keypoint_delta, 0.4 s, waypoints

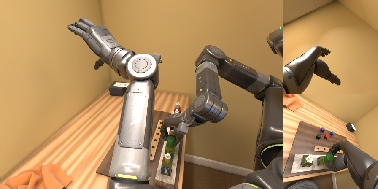R 105 435 399, 0 100 -1, -69 1 72, 22, tips 15 28 124, 23 66 125, 6 65 125, -10 43 56, -22 42 51. L -161 87 448, -74 34 58, 27 94 -21, 96, tips 15 12 123, 21 -106 124, 4 -106 125, -13 -107 122, -28 -104 102. Camera 574, -1 49 87, 100 2 0

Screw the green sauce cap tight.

R498501500517500512489500488t499497500i500503500m500503500r500500500l500500500 L500500501
